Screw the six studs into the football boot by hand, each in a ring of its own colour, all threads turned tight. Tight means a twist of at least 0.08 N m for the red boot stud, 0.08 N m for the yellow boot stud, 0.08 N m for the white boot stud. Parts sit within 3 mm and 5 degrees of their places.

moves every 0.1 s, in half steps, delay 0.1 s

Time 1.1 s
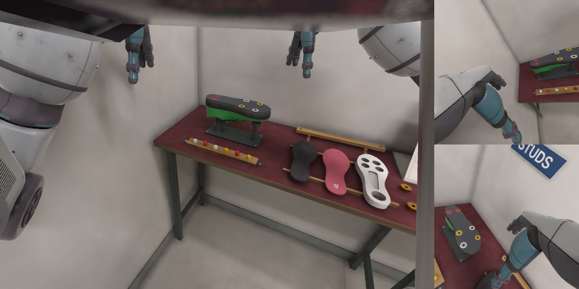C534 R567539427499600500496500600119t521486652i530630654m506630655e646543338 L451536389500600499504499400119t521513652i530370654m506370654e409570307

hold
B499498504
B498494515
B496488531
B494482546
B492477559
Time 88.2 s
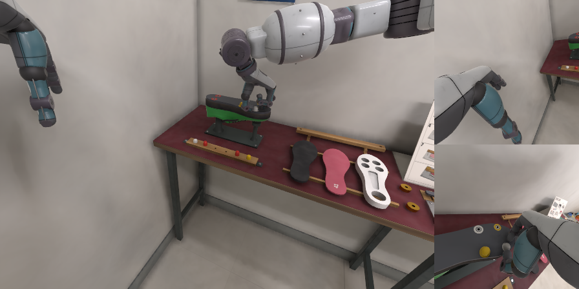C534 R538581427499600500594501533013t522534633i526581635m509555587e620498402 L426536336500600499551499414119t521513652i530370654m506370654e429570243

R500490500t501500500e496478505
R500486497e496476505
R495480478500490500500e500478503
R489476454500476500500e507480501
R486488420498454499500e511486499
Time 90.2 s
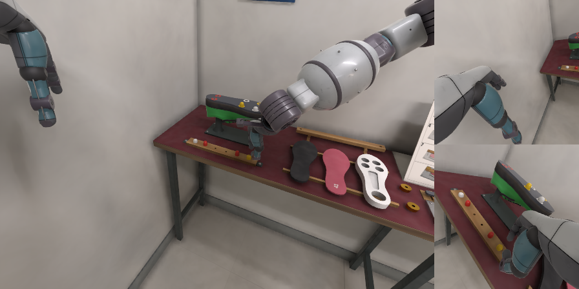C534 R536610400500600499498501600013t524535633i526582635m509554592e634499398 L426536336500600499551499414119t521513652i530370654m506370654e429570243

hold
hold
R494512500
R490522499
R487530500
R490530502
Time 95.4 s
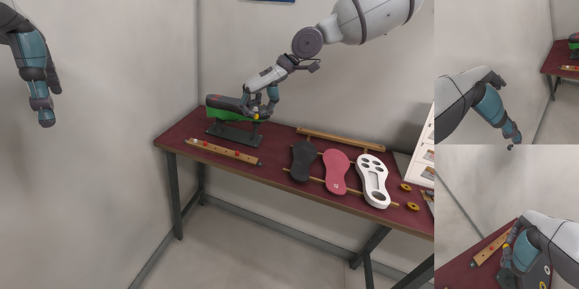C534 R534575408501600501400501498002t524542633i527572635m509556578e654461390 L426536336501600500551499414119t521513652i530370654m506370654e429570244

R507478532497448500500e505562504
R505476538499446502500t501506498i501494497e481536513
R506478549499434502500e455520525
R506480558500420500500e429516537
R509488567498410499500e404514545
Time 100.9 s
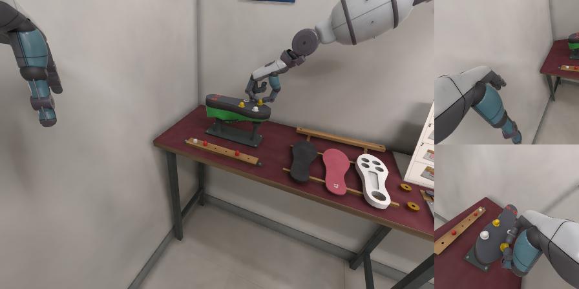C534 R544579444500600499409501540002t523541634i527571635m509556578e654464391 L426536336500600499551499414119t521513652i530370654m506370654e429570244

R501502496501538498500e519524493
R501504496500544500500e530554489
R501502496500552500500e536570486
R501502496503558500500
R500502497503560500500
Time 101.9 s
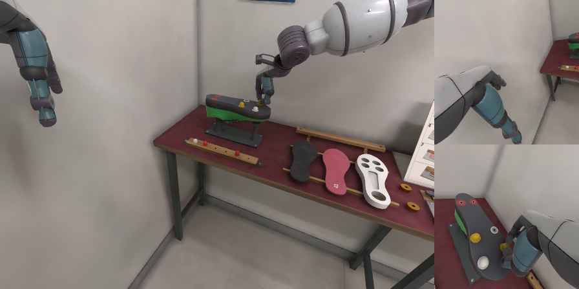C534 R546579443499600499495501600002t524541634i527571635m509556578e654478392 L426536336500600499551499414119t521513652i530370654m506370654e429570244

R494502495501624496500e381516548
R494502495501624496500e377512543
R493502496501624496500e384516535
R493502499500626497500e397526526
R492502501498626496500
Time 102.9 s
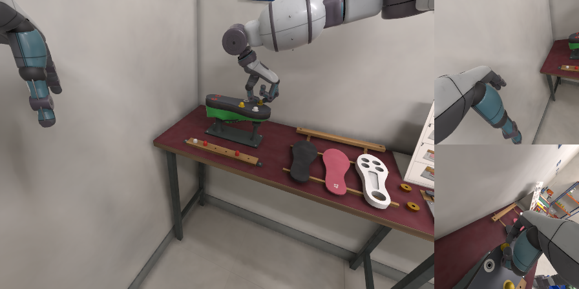C534 R544579440499600500600501490002t523542633i527572636m509556578e615487405 L426536336500600499551499414119t521513652i530370654m506370654e428570244

R499504504500492500500t501502499i500498499
R502504504500452500500t499500500i500501500e515484497
R503506505499408502500t499499500
R505504504499384502500i500501500e562462489
R504504501500378500500t500498500
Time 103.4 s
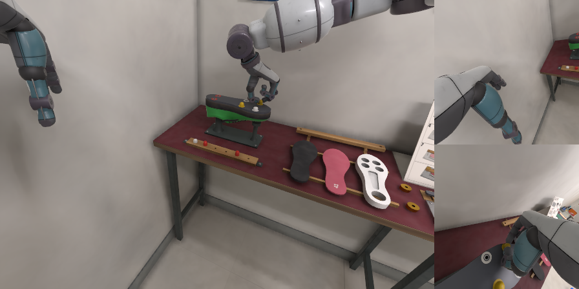C534 R544580441499600500595501532003t523541633i527573636m509556578e618484404 L426536336501600500551499414119t521513652i530370654m506370654e429570243

R503500503500378500500t500497500i500502500e593466476
R505500504499378502500t500495500i499504500
R502500504500376503500e613478459
R502502504500378503500t501499500m500499505
R500500503500386503500t501502500m500498509e598488455
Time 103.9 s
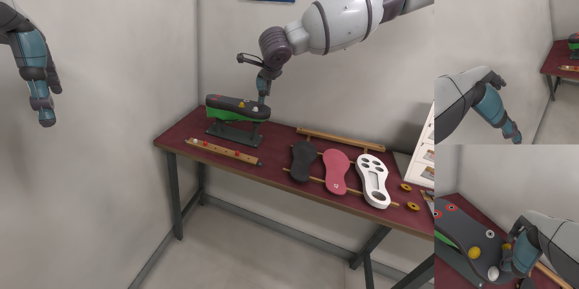C534 R545580442501600499515501599010t523536633i526578636m509556578e641477398 L426536336501600499551499414119t521513652i530370654m506370654e429570243

R500498506499396504500m500498509
R499498504499410504500m500499508e558486468
R499500504499426504500m500500506
R497500503499438504500
R497500500497444503500e503474497
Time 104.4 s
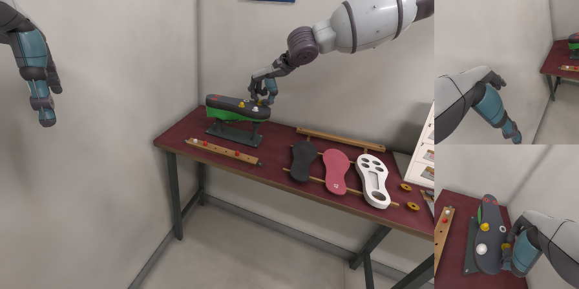C534 R544580443502600500439501579007t524538633i526578636m509554591e657473389 L426536336501600499551499414119t521513652i530370654m506370654e429570243

R499500502497446503500
R499498502497452503500
R499498502499460502500
R499500502499462502500e490502505
R497500500497462500500e506530500
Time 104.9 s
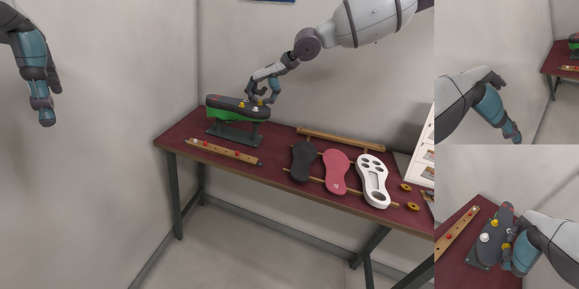C534 R544579443501600500412500547007t524538633i526578636m509554592e656467390 L426536336500600499551499414119t521513652i530370654m506370654e429570244

R499500502497462500500e513550498
R499500502500462500500e511554496
R499500502500456500500e507556498
R497498497499446502500
R498504496499440502500
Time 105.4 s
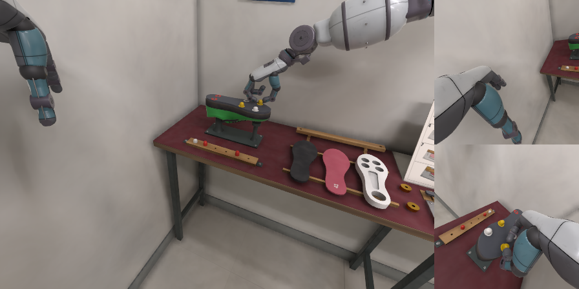C534 R543579443501600500401501512007t524538633i526578636m509554592e658477389 L426536336500600500551499414119t521513652i530370654m506370654e429570244

R496500499499438502500m500500501
R496500499500426500500e447522526
R497504497500408500500
R494500498500394500500e401520542
R495504496498384499500
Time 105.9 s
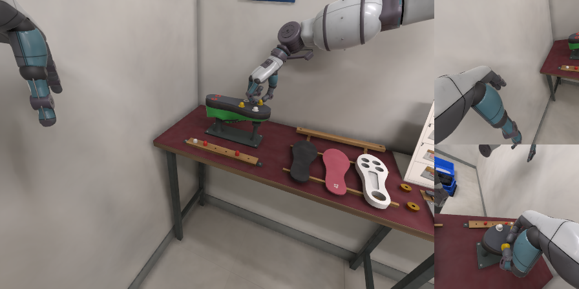C534 R543579443499600501415500447007t524539633i526578636m509554593e648486394 L426536336500600499551499414119t521513652i530370654m506370654e429570243

R497502497500378497500e376508542
R500502497501376496500
R500500497501378496500i501496499e386492530
R503502497501378493500i501494499
R503502500502398494500e425484515
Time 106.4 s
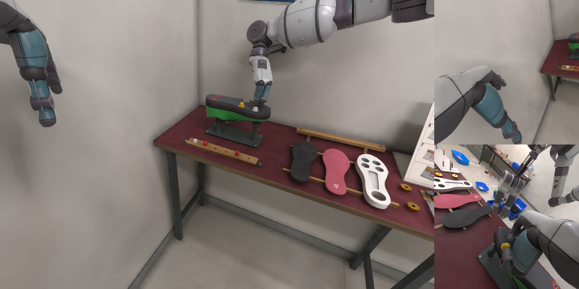C534 R542580441497600500505500400006t524538633i527576635m509554593e621488403 L426536336500600499551499414119t521513652i530370654m506370654e429570243

R502500501502444494500i500495500
R503500503t500501500i500499500
R503502503501498496500t500503499i500497498m500500498
R502502504501522498500t501505498i501496497m500499496
R499502504501566498500t501506498i501495497e535510496
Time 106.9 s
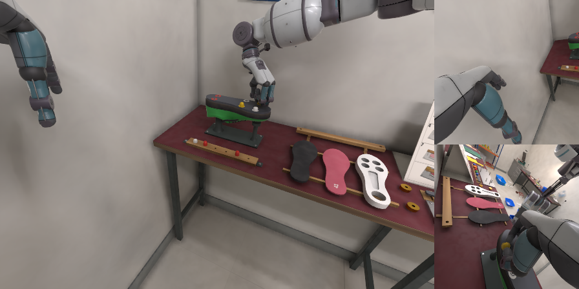C534 R543580441499600500539500408003t524540633i527573635m509554592e612486405 L426536336500600499551499414119t521513652i530370654m506370654e429570243

R499502504501604498500t501506498i501494498m500500496
R500500506500622500500m500500496e589506481
R502500504502624501500m500500496
R502500504502624501500m500500496e618492466
R503502503500622503500m500500496
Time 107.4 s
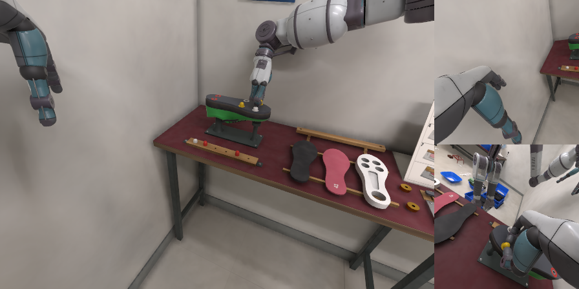C534 R542581442502600501449502414002t524540633i527572635m509554585e628488401 L426536336501600500551499414119t521513652i530370654m506370654e429570243

R505500504500616503500e614482458
R504500501500606503500m500500497
R506500500502588504500e575474464
R504500498502572504500m500501498
R503500500503564503500
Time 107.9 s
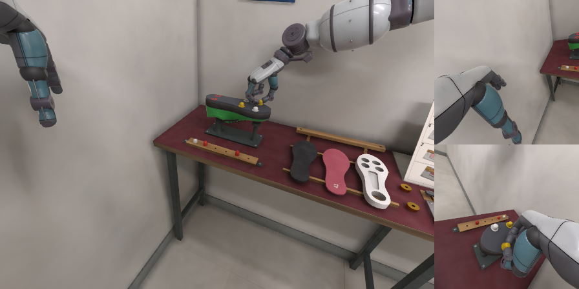C534 R543580443502600500401502487002t523540633i527572635m509554581e652484392 L426536336501600500551499414119t521513652i530370654m506370654e429570244

R503502500502562501500t502507497i501494497m500502498
R503500497502556501500e519464490
R503502497502550501500
R501502498502546501500e511480493
R501500498502544501500e516506490
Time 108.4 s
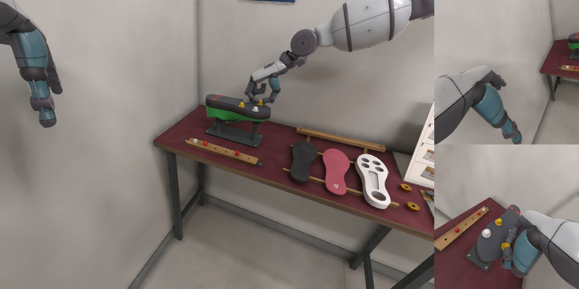C534 R544580444501600499407501536002t523541632i527572635m509556579e659476389 L426536336501600499551499414119t521513652i530370654m506370654e429570243

R501500498503546500500
R501500498501550498500
R500500497503554500500
R500500497503556500500
R501500498503558500500
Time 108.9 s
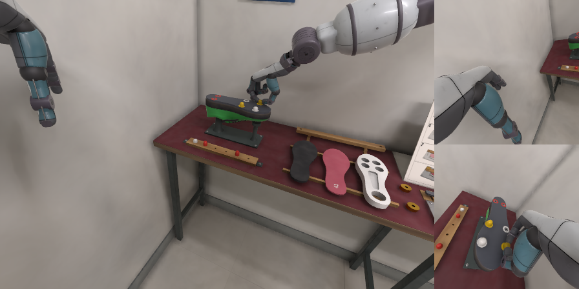C534 R545580443501600499430501572002t523541632i527572635m509556578e661478387 L426536336501600499551499414119t521513652i530370654m506370654e429570244

R500500497503564500500
R500500497503580500500
R498500496503594500500e446516530
R498500496501608498500
R497500495501616498500e399516548
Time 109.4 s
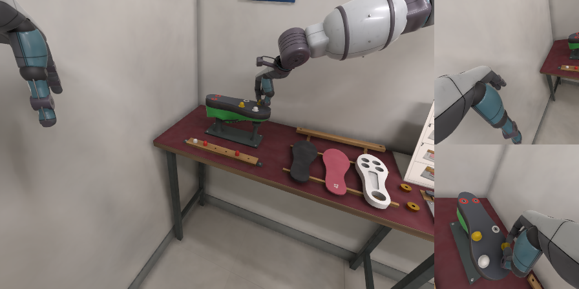C534 R545580443499600499492501600002t523541632i527572635m509556578e656483390 L426536336500600499551499414119t521513652i530370654m506370654e429570243

R495502493503622497500
R495500493501622496500e385526544
R494500495501622496500e387530535
R494500498501624496500e394534526
R493500499500624494500t503507498i501494498e406536518
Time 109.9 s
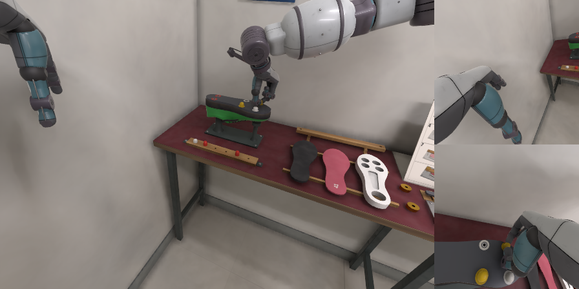C534 R545580441498600500583502555002t523541632i527572635m509556578e632489400 L426536336500600499551499414119t521513652i530370654m506370654e429570244

R493502499498618496500e415508517
R494500500498578496500e442486513
R497500503500534497500
hold
hold
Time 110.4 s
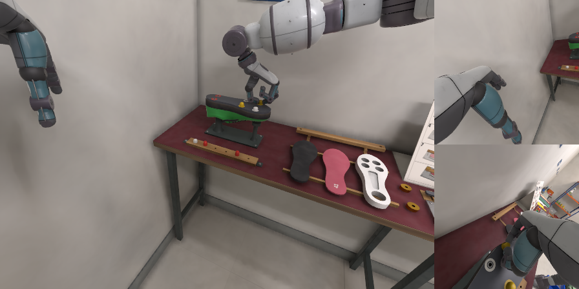C534 R544580440499600500599501490002t523542633i527572636m509556578e616492404 L426536336500600499551499414119t521513652i530370654m506370654e429570243

R499500504t503505499i501495498e493490502
R497498503500494500500t501502499i500498499e493476502
R500498503500462500500t500499500i500501500e506462502
R502498504500426500500
R503500503500400500500e549462494
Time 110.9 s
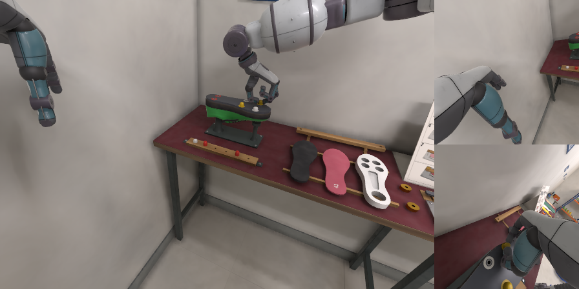C534 R544580441499600500600501507003t523541633i527574636m509556578e616487404 L426536336501600499551499414119t521513652i530370654m506370654e429570243

R503498503500388500500t500498500i500500499
R505498504502380501500t500497500i500502499
R503500503500378503500t500496500i500503500
R502500504500378503500t500498500i500503500m500500501
R500498506500378503500t500501500m500499506e614482455
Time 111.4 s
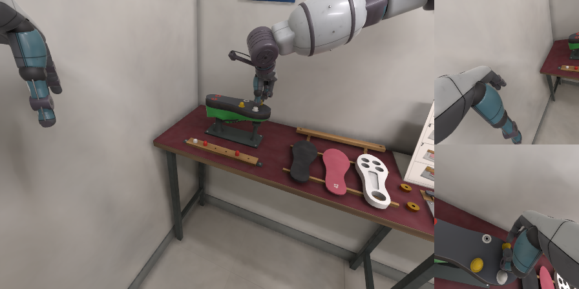C534 R545580442501600499546501589008t523537633i527577636m509556578e634480400 L426536336501600500551499414119t521513652i530370654m506370654e429570244

R500498506500382503500m500500507
R499498504499392504500m500500507e590484455
R500500503499402504500t501501501m500500507
R497498503499418504500m500499506
R497498503499432504500m500499505e527482484
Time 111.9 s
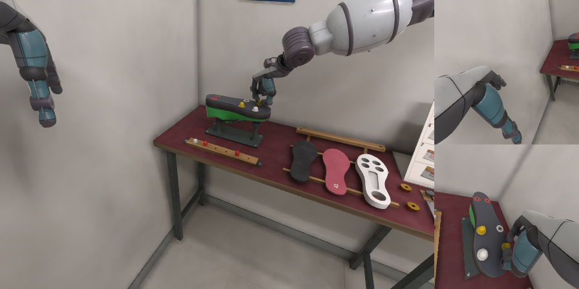C534 R545580443502600500454501589007t524539633i527578636m509555589e656477390 L426536336501600500551499414119t521513652i530370654m506370654e429570243

R497500503496440505500
R497500503497444503500
R499500502497448503500
R499498502497454503500
R497498503497458503500
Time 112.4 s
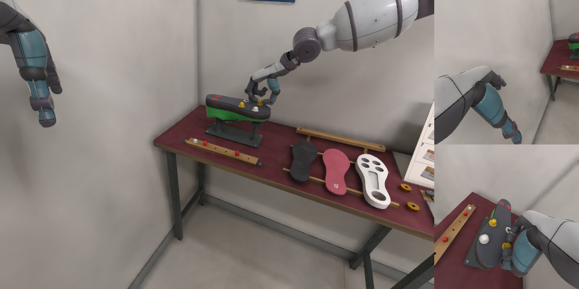C534 R544580443501600500416501554007t524539634i527578636m509554592e659472389 L426536336501600499551499414119t521513652i530370654m506370654e429570243

R496500502499460502500e499520502
R496500502500460500500e507542498
R498500499500458500500t500500499e507552498
R498500499499450502500e500558500
R498500499499442502500
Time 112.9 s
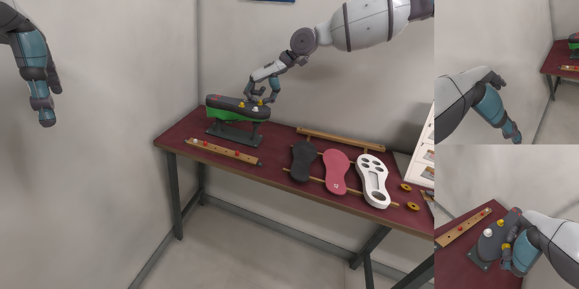C534 R544580443501600500402501520007t524539633i527578636m509554592e659477389 L426536336501600499551499414119t521513652i530370654m506370654e429570243

R497500500499436502500
R496500499500432500500
R496502499498418499500
R497500497498404499500e418524538
R495502496498390499500
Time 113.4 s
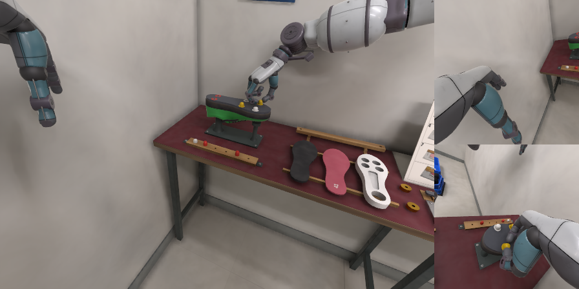C534 R543580443500600501409500458007t524539633i527578636m509554592e651487392 L426536336500600499551499414119t521513652i530370654m506370654e429570243

R495502496498382499500e385512544
R497502497500378497500
R498500499501378496500i500499500e381498533
R500500497501378496500i500495500
R501500498501378496500e405484519
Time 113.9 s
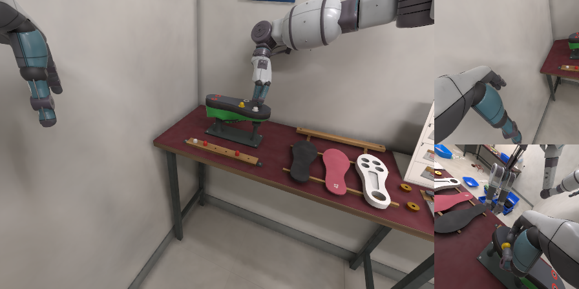C534 R542580442498600501490500400007t524538633i527577636m509554592e625491402 L426536336500600499551499414119t521513652i530370654m506370654e429570244

R504504498500410494500i501495500
R502502501502458494500
Rt500502500i500498499
Rt500504499i500496497m500500497
R502502504501534498500t501506498i501494496m500499496
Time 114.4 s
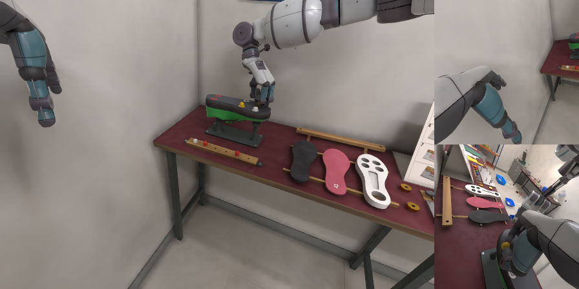C534 R543581441499600500540501408004t524539633i527573636m509554592e613489404 L426536336500600499551499414119t521513652i530370654m506370654e429570243

R499502504501582498500e543510492
R500502506500614500500t500505498i501493497m500500496
R502500504500622500500i501494498m500500496e593504479
R502500504500624500500t501505498m500500496
R502498504500624503500m500500496e619492464
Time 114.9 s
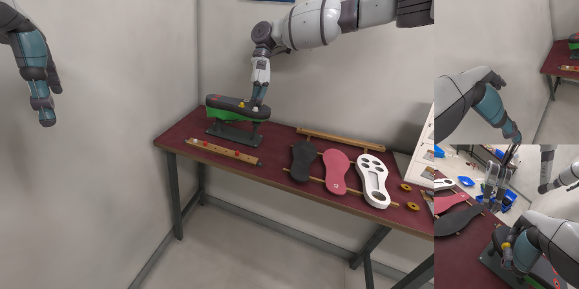C534 R542581442501600501463502407002t523540632i527571635m509554586e625491402 L426536336501600499551499414119t521513652i530370654m506370654e429570243

R505500504500620503500
R506498502500614503500m500500496e610480457
R504498501500602503500
R503498500502584504500
R504498498502570504500t502506498m500502498e554474473
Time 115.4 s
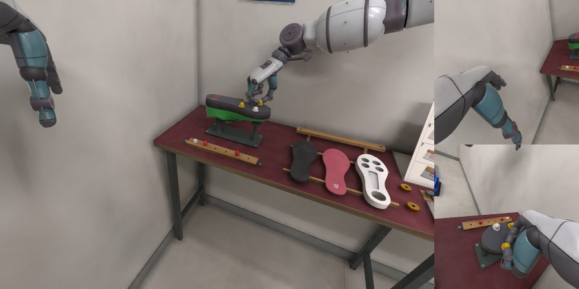C534 R543581443502600499402502479002t523540632i527571635m509554580e651487393 L426536336501600499551499414119t521513652i530370654m506370654e429570243

R504500498503566503500
R504500498502562501500
R503500497502556501500
R503500497502552501500
R503500497502550501500
